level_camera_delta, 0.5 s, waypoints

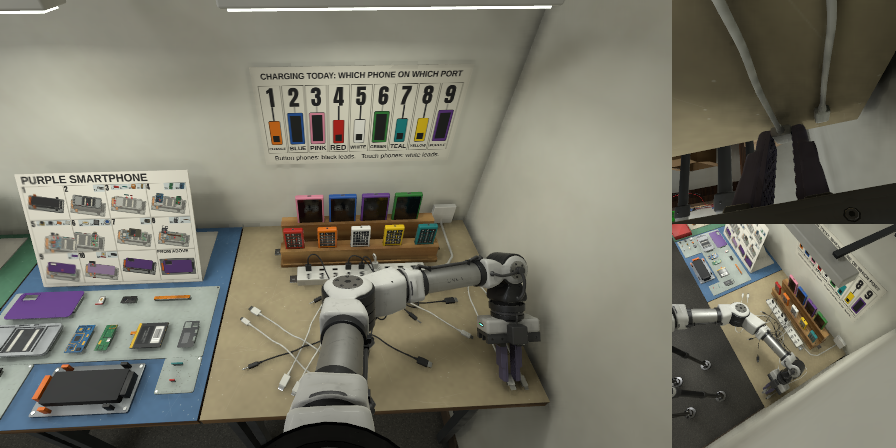R 367 698 268, 4 71 -70, 100 0 5, 15. Base. Head -3 44. Camera 724, 0 69 72, 100 0 0

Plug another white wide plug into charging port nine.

R459438512511500501486 B500500500
